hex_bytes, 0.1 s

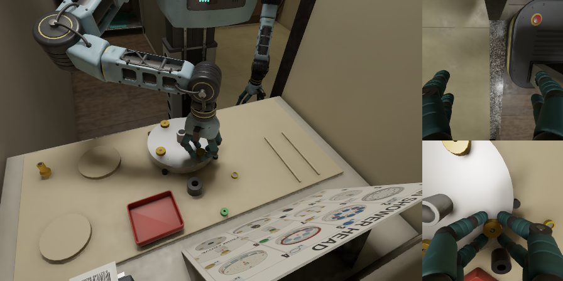R 13 501 430, 1 100 0, 96 -1 -29, 12, tips 19 -14 131, 19 14 131, -19 15 131, -19 -14 131. L 274 781 1021, 0 100 0, -91 0 -41, 112, tips 19 66 131, 19 -66 131, -19 -66 131, -19 66 131. Base. Camera 1358, 6 73 68, 100 -8 0

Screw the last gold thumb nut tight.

8058008008177F5533E50800800800800800800800800800800800800800800800800800800000800800800800800800800800800800800800800800800
